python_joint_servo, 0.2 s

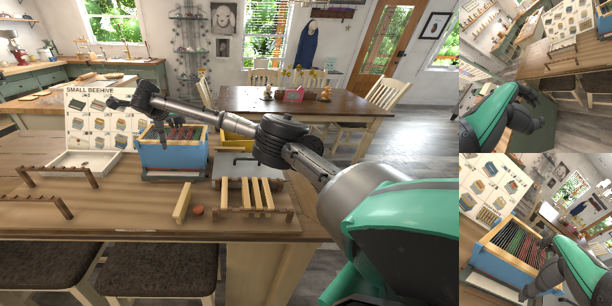R joints 84 27 -73 68 33 -88 74, 678 -219 1105, 12 -12 -99, 78 -60 17, 96, tips 15 -12 123, 21 105 124, 4 106 126, -13 106 122, -29 104 102. L joints 51 110 -20 119 104 -75 22, 367 394 1272, 0 0 -100, -100 -1 0, 25, tips 15 -26 125, 24 -67 126, 7 -67 126, -10 -40 66, -21 -39 59. Torso joints 341. Base. Head -36 32. Camera 91 -52 1418, 67 -49 -56, -58 -81 2
right.servo_j([1.464, 0.466, -1.273, 1.184, 0.568, -1.530, 1.283])
right.gripper.move(0.096)
right.move_thumb(0.015, -0.012, 0.123)
right.move_index(0.021, 0.105, 0.124)
right.move_middle(0.004, 0.106, 0.126)
right.move_ring(-0.013, 0.106, 0.122)
right.move_little(-0.029, 0.104, 0.102)
left.servo_j([0.893, 1.926, -0.340, 2.079, 1.822, -1.309, 0.387])
left.gripper.move(0.025)
left.move_thumb(0.015, -0.026, 0.125)
left.move_index(0.024, -0.067, 0.126)
left.move_middle(0.007, -0.067, 0.126)
left.move_ring(-0.010, -0.040, 0.066)
left.move_little(-0.021, -0.039, 0.059)
torso.move(0.341)
base.move(0.000, 0.000, 0.000)
head.move(-0.621, 0.558)

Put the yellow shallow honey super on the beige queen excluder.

right.servo_j([1.468, 0.487, -1.265, 1.201, 0.574, -1.535, 1.271])
right.move_thumb(0.015, -0.009, 0.124)
right.move_index(0.021, 0.098, 0.125)
right.move_middle(0.004, 0.102, 0.126)
right.move_ring(-0.013, 0.102, 0.122)
right.move_little(-0.028, 0.102, 0.103)
left.servo_j([0.893, 1.926, -0.339, 2.080, 1.822, -1.309, 0.388])
left.move_thumb(0.015, -0.027, 0.125)
left.move_ring(-0.010, -0.040, 0.065)
